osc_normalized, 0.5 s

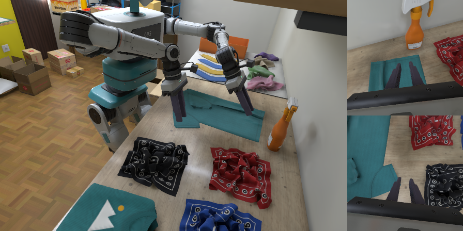R 466 -163 941, 30 4 -95, 15 -99 0, 28. L 674 53 954, 59 9 -80, 14 -99 0, 28. Base. Camera 820 -808 1466, -42 70 -58, 82 57 9

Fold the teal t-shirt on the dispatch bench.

[-0.080, 0.180, -0.261, 0.004, 0.002, 0.004, 0.56, 0.365, -0.245, -0.299, 0.013, -0.056, 0.024, 0.56, 0.000, 0.000, 0.000]
